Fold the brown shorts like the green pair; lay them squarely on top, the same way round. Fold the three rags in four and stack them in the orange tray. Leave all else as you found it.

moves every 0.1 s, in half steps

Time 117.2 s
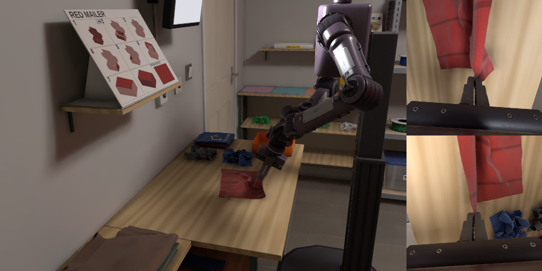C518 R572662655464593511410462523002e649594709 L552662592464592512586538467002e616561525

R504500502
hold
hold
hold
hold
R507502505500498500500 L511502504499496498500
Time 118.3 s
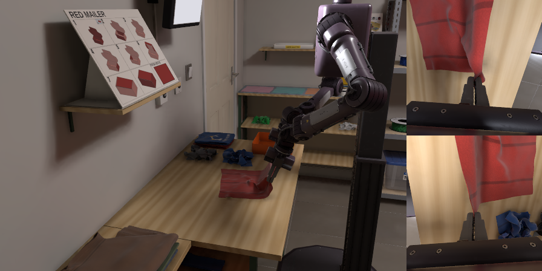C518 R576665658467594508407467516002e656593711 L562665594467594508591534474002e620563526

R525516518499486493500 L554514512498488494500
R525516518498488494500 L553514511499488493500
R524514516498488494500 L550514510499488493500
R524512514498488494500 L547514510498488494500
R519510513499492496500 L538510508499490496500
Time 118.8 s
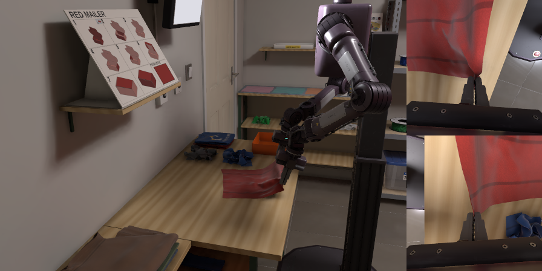C518 R583669662473596502404473504002e665591713 L577669597473596503595527485002e625566529

R513508510500494497500 L527506504499494498500
L515502503499498498500
hold
hold
hold
hold
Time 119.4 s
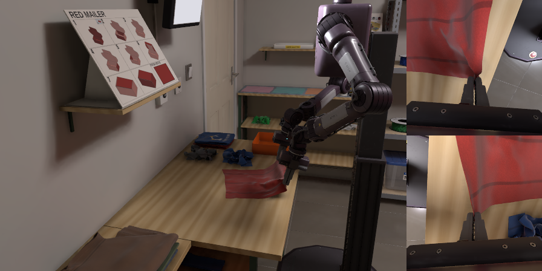C518 R584670663474597502403474502002e666590713 L579670598474597502596526487002e626566530

hold
hold
Re490498510
Re476496530
Re466494541
Re466494541
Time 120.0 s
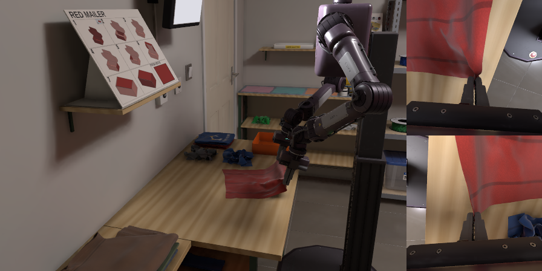C518 R584670663474596502404474502002e662589719 L579670598474597502596526487002e626566530

Re465492536
Re464490535
R501496502e472492523 L500496500500498500500
R495494504e489498509 L497492503500496500500
R491488505e498500501 L493488504500496500500
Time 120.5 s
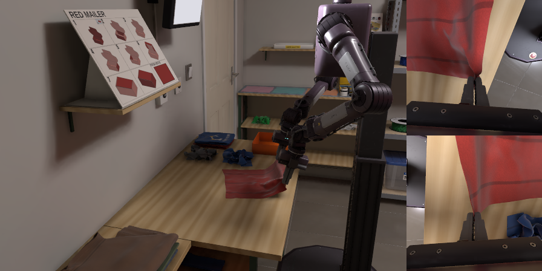C518 R583669663474597502404474502002e654587726 L578669598474597502596526488002e626566530

R487484506 L490482503501494502500
R481484508500498500500 L485480504501492502500
R475482508 L482478507500492500500
R471480509498498501500 L476476509501490502500
R465478508 L471476509500488503500
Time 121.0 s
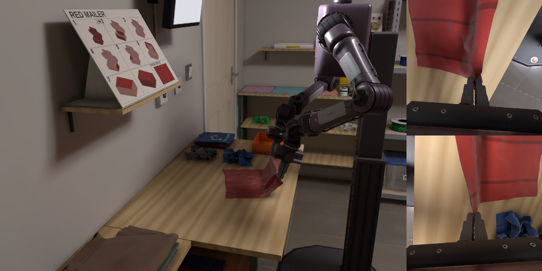C518 R576664665473596501404473501002e655588725 L573663600473596501596527496002e627567531

R462478508498498501500 L468478508500490503500
R457482507500496503500 L462482508501494502500
R451484507 L455486506
R446484503 L450488502e518530534
R444488502 L446490498e516532538
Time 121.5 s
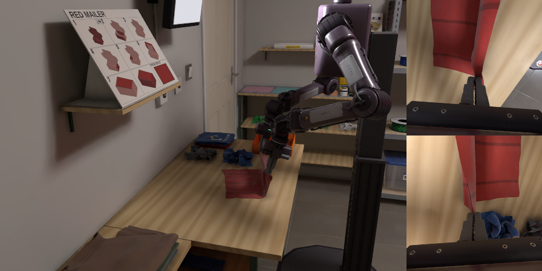C518 R563660666472596500404472500002e651591718 L561659601472596500596528500002e630572536

R443490500 L445492496
R443490497 L448494496
R445494499 L452498498499498498500
R448502499500500497500 L452506498499498496500
R450512500501500494500 L452514498499500496500
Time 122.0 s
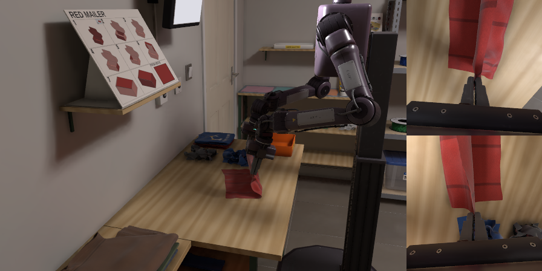C518 R546659666474597500403474499002e640593710 L545660601474597499597526501002e629582548

R452520501 L456522500502500496500
R454530501499500496500 L457530502501500494500
R457534502501500494500 L462534501499500496500
R462534501501500494500 L466532500499500496500
R466532502 L469530500
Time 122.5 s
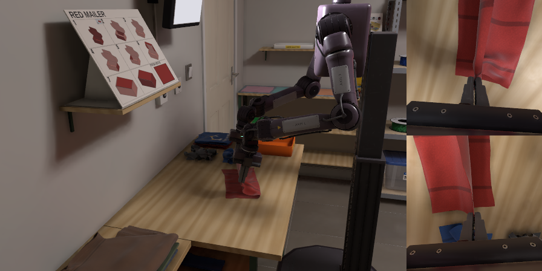C518 R533669666479598500402479500002e625591702 L533669601479598500598521500002e620588558

R470530501500500497500 L473528499499500496500
R476526502501500494500 L479526499501500494500
R481526502501500494500 L483524501501498494500
R483524501499500496500 L484524500
R484522503500500497500 L487522500500500497500
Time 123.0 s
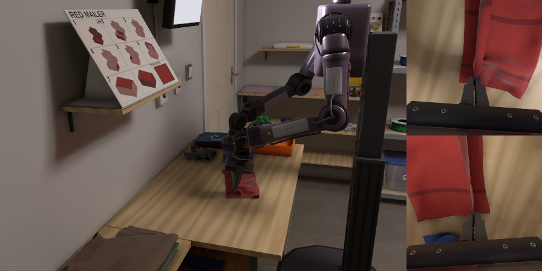C518 R527676666484599500401484500002e613586697 L528676601483599500599517501002e611591563

R486518501500500497500 L490518500500500497500
R491518502500500497500 L493516501500500497500
R493514504 L494514499
R494510502502500499500 L496510498499500498500
R498506501 L499506498
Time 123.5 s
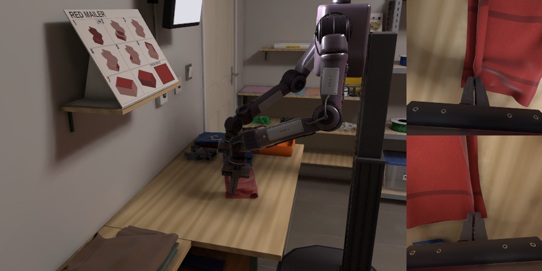C518 R523681666486599500401486500002e605581692 L525681600485599500599515500002e607591565

hold
R503498503500500500500
hold
hold
R504498502
R504498502500500500518 L500498500500500500518
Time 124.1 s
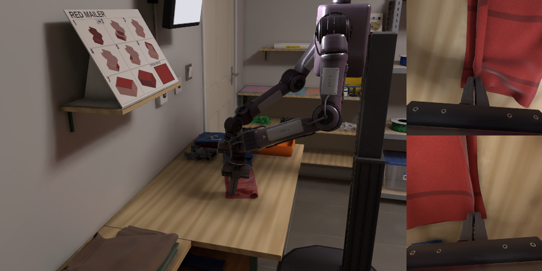C518 R523681666486599500401486500002e604581691 L525681600486599500599514500002e606591565

R504498505 L499498498
R501496504500500500522 L497498497500500500522
R497494503500500503500 L495496497500500503500
R486492501501500507520 L483492498499500506519
R476490502502500512500 L470486501499500508500
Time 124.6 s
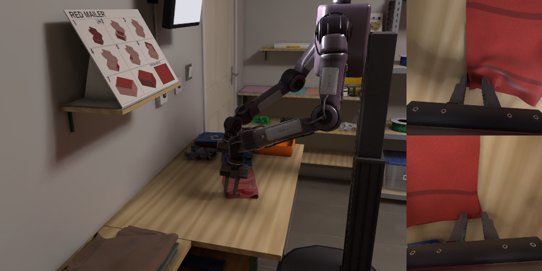C518 R520681666483598500402483500026e604581692 L521680600483598500598517500027e605591565

R474484500500502513503 L469482500499496508503
R484480500498506510500 L483480498502492506500
R496476501496512508503 L495474497503488503500
R504470502495516504500 L500470497504484502500
R508464504496516501500 L500470497504484502504
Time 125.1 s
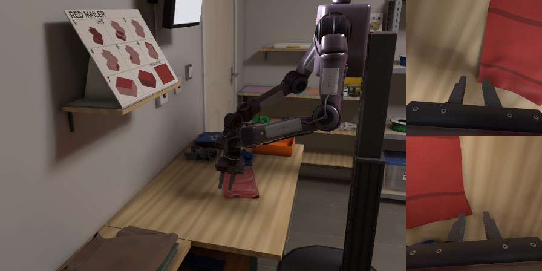C518 R517675666476597500403476508032e607583694 L517675599479598500597521510030e606591565

R507460505496516501500 L500468497503486500500
R516466510496518498503 L504474499502484499500
R530478517496520498500 L510488500503478497500
R543488524496524498500 L512496498503474497500
R550490529496530498500 L514496499503472497500
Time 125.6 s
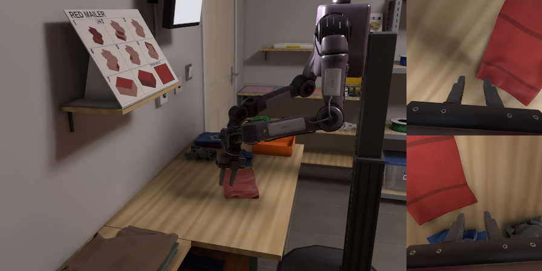C518 R523668670477597501406478527035e618589698 L518670598480598499594519529034e610592568

R554488531496532498503 L517494499502470496503
R555486529495532497500 L519496498502468496500
R554486531495532497500 L517498496502466496505
R554488531497532497500 L516498497505468496500
R554488531497532497503 L514496499505468496505
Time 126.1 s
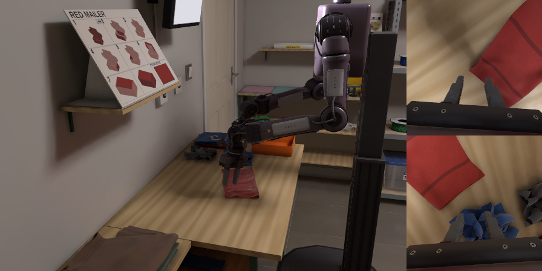C518 R539664679480598504421482558041e634593701 L523669597486599497580513559040e614593573

R554488531495532497500 L516496497502468496500
R554488531495532497500 L516496497502468496500
R554488531495532497500 L517496499503468497500
R554488528496530498500 L517496499503468497500
R555488529496530498500 L516496497505468496503
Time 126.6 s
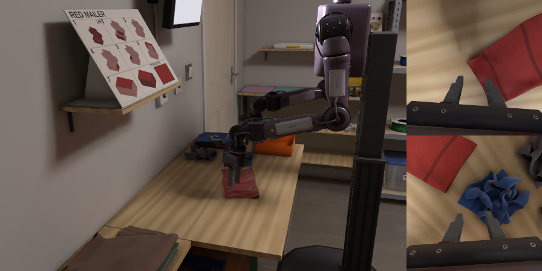C518 R554661687484599504442487580041e650595701 L527668596490599496558509581043e618594577

R554486531496532495504 L516496497503468495504
R553486529496532495500 L516498497502468496500
R553488529495532497506 L516498497503468497500
R555488529496532498500 L516496497503468497500
R554488528496532498507 L516496497502470496500
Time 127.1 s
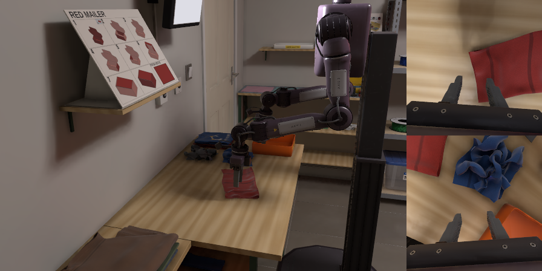C518 R569657695488599504469492595048e664593699 L531668595495600497530504595044e621594581

R551488528496530495500 L517498499503470495500
R546488524496528495500 L514498499505472496503
R542490522496524498500 L512496498503476497500
R537492519497520500500 L510496500502480499504
R530492514499518498500 L509498498502482499500
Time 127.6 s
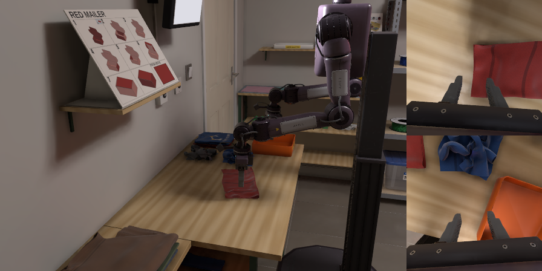C518 R580654702491600503493497600048e674590694 L534667595499600499507501600047e623594585

R525494511499514498500 L509498498502486499500
R519496510499510498500 L506498501502490499500
R514498507499506498500 L504500499500494500500
R505498503500504500500 L502500499500496500500
R503498500 L502498499
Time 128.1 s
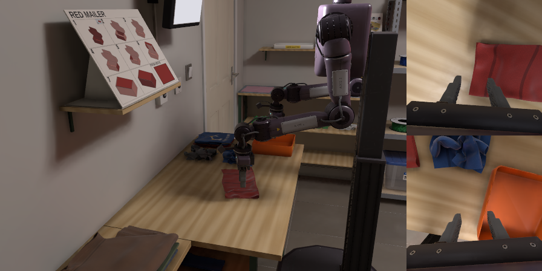C518 R583654703492600502500498600048e677589692 L535667595500600500499500600048e623594587

hold
hold
L501520507503502500497
L499544514504504499500
L497552518506504501500
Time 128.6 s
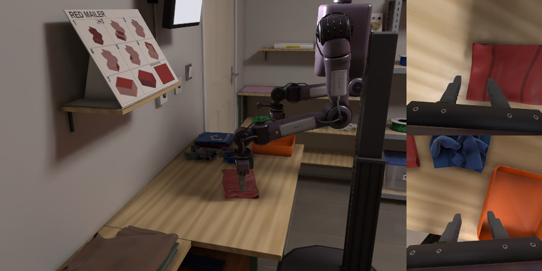C518 R583654703492600502500498600048e677589692 L534674597500600502501498600048e622594588

L497550515506504501500
L500536510506502501500
L503522503
L502514499
L502514499
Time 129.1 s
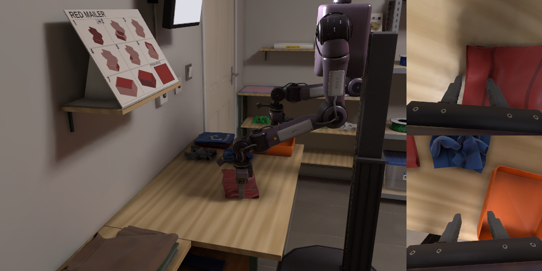C518 R583654703492600502500498600048e677589692 L534682599500600505502495600045e618595590

L502512499
L502506499
L502502499
hold
hold
L503502500500500500493
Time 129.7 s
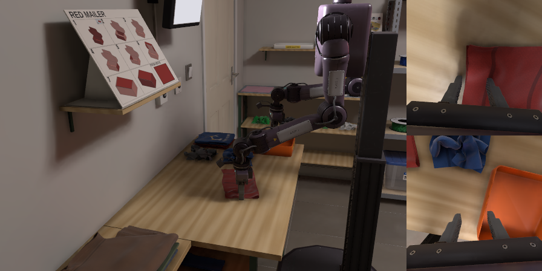C518 R583654703492600502500498600048e677589692 L534683599500600505502495600045e618595590

L503502503500500500487
L502502506
L502502509503500500481
L503502510
L503502510504502499490
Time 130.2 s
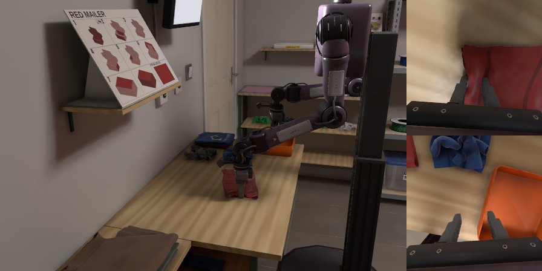C518 R583654703492600502500498600048e677589692 L534683600500600506502494600020e618595590

L503502510506502501500
L502502506504500502495
L502502509504500499500
L502502509504500499495
L503502510507500499500
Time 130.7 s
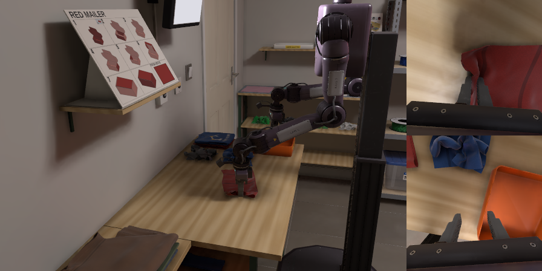C518 R583654703492600502500498600048e677589692 L534683602500600510503490599010e618595593

L505502509508500501495
L503502510508500501495
L504502507507500499500
hold
hold
hold
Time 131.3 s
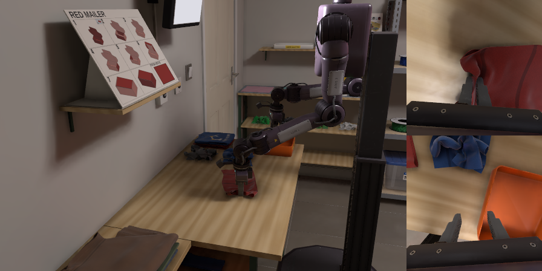C518 R583654703492600503500497600048e677589692 L534683602500599515502485599007e617594595

hold
hold
L505496509
L503486513500500500500
L500474513496500501500
L503466516496500501500
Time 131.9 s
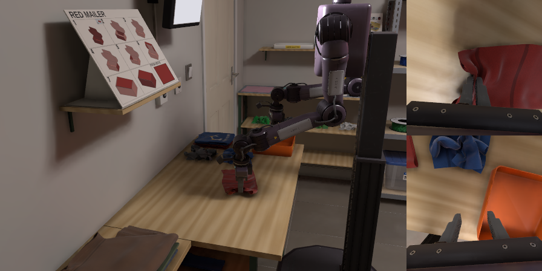C518 R583654704492600502500498600048e677589692 L534679605500599513503487599005e619594595

L503460519494500499500
L502456524493500501500
L501456530493500501490
L502458534494500499500
L504462536494500499500
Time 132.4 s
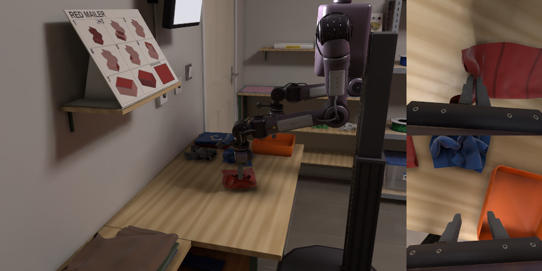C518 R583654703492600502500498600048e677589692 L534668613500600507503493600005e621594592

L503464539494500499500
L503464541494500499500
L500466541493500501500
L502472537494500499500
L502478534497500500500
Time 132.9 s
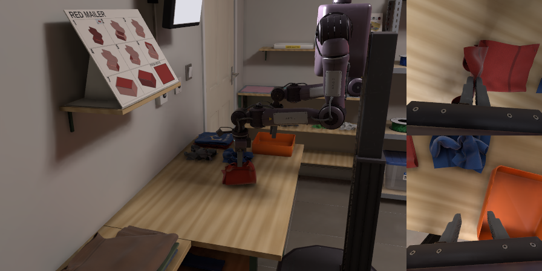C518 R583654703492600502500498600048e677589692 L535659624500600501502499600004e618595587

L502484527497500500500
L502490519497500500500
L502494509
hold
hold
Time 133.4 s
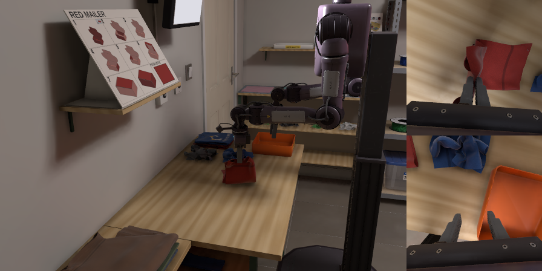C518 R583654703492600502500498600048e677589692 L535657628500600500502500600004e615595587

hold
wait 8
L501498502498500501500
L502500512496500501500
L502504522494500499500
L501508533492500499500
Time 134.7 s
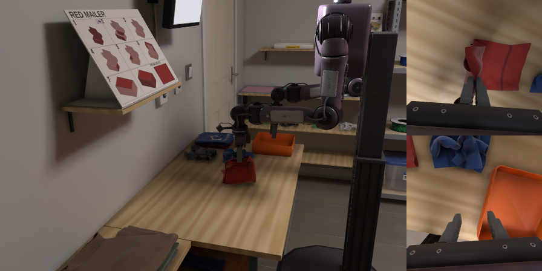C518 R583654703492600502500498600048e677589692 L535658630500600497502503600004e613595586

L502512543488500502500
L504516546487500500500e449496504
L503518544487500500500e451494512
L504520546487500500500e449492524
L504522543487500500500
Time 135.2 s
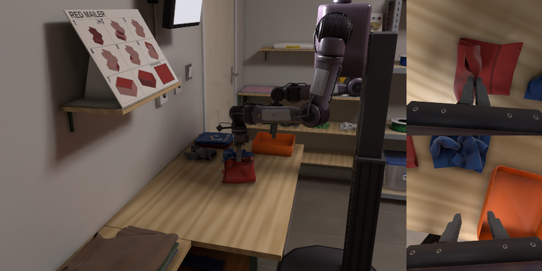C518 R583654703492600502500498600048e677589692 L535663643499599485502515599004e600594589

L503524541490500500500
L502526540493500501500
L504530536494500499500
L502532534494500499500
L500532528493500501500
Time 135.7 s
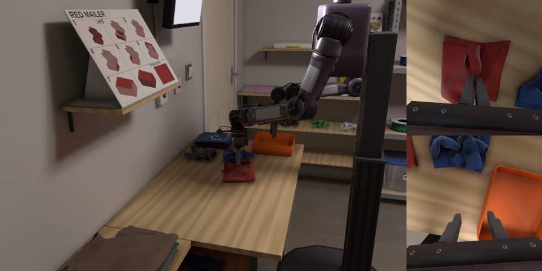C518 R583654704492600502500498600048e677589692 L536670653500597478502522597004e591590600

L502530524494500502500
L502526519496500501500
L501520514
L502516512498500501500
L502512506498500501500
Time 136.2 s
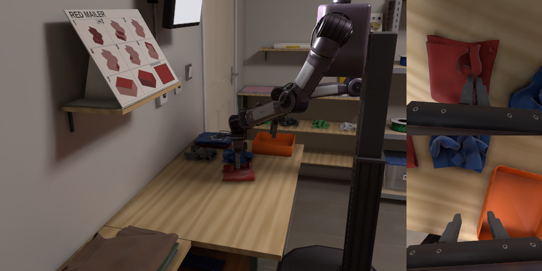C518 R583654704492600502500498600048e677589692 L536679659499596473502527596004e586586609

L501504502
hold
hold
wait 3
L503498497500500500516
L502496499503500500520
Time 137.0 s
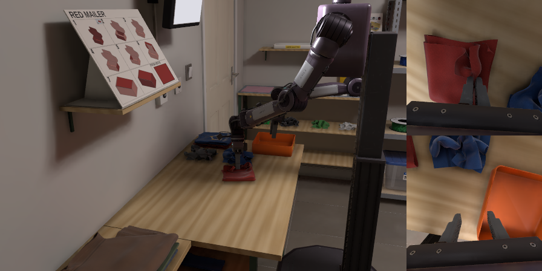C518 R583654704492600502500498600048e677589692 L536679660499596473502527596004e586586610

L501496502507500499500
L501496507510500500500
L500498513510500500500
L502498519510500500500
L504498523513500500500
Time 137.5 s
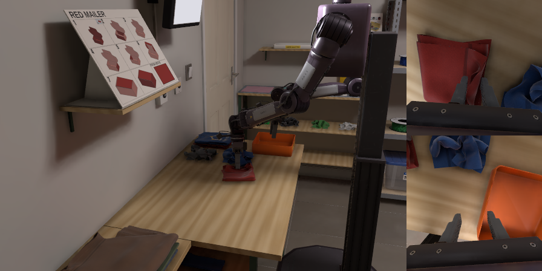C518 R583654703492600502500498600048e677589692 L536679663500598481502519598024e587587609

L503496526514500501500
L502494524516500500500e500502497
L501490523516500500504
L501488520516500500500
L502484519516500500506
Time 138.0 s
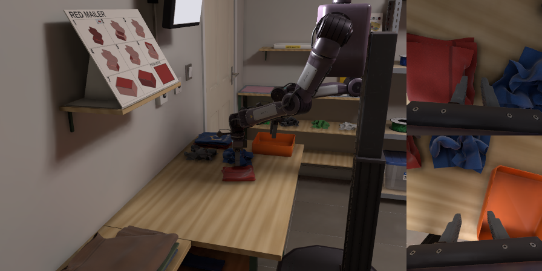C518 R583654704492600502500498600048e677589692 L536677670500600495502505600028e590588608

L502478509510500500500
L502472499
L502466493
L501462492500500500503
L501462489
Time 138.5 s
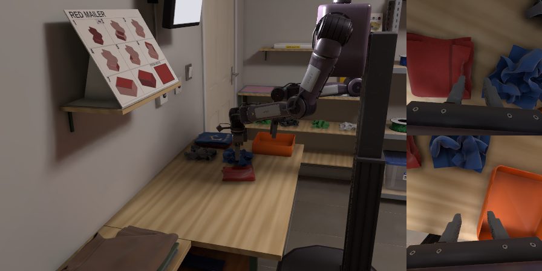C518 R583654704492600502500498600048e677589692 L536669670500600499502501600033e593590605

L501464486
L503472487
L501480492
L501488494
hold
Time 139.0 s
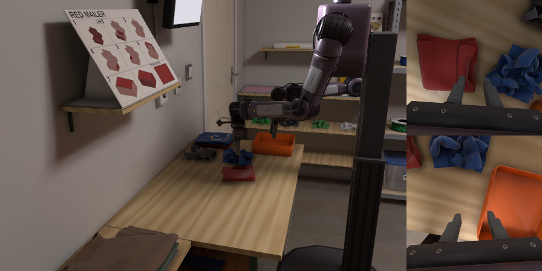C518 R583654704492600502500498600048e677589692 L536662668500600499502501600033e596591602

hold
R500500497500498500500 L501498494500502500500
R501498494500496500500 L501496489501504502500
R498498491500494500500 L500496484501506502500
R498498491502492499500 L500494482500508500500
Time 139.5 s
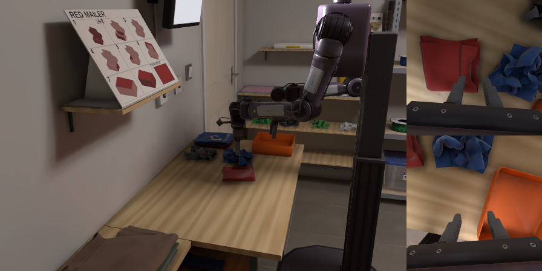C518 R583654702492600502496498600048e677589692 L536662666499600500506500600033e597592601

R497500490503492500500 L498492478500508500500
R495500488501490502500 L498494476500508503503
R495500488500488500500 L500492472500512503500
R496498485500488500500 L500492469500512500500
R496498483502486499500 L499490467500512500500
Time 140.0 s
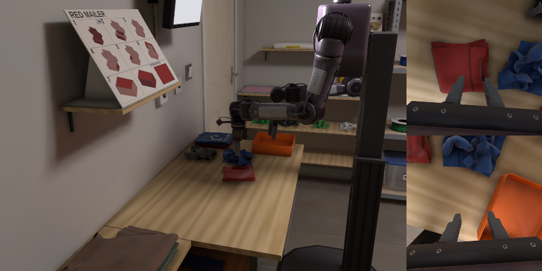C518 R581654699492600502486497599048e676589695 L535660658498600500516500599036e599593596

R493500482502486499500 L499490464500514503500
R490502482502484499500 L499490462500516503500
R491500479501482502500 L500490459500518503500
R490500475501480502500 L498488457500518503500
R490500475502480499500 L499490454500518503503
